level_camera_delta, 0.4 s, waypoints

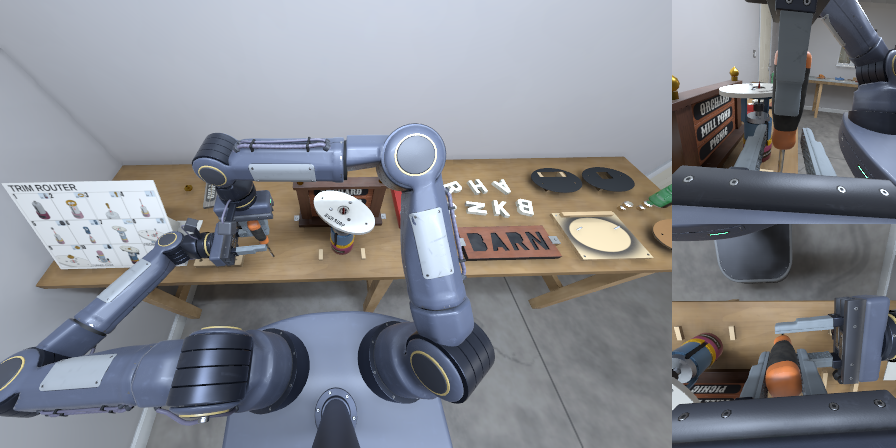R -196 480 301, 0 100 0, -99 0 -11, 29. L -198 528 299, 99 1 12, 12 0 -99, 39. Base. Head -3 56. Camera 728, 0 83 55, 100 0 0

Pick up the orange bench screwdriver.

R500500500500500500471 L494500499500500500507 B500500500
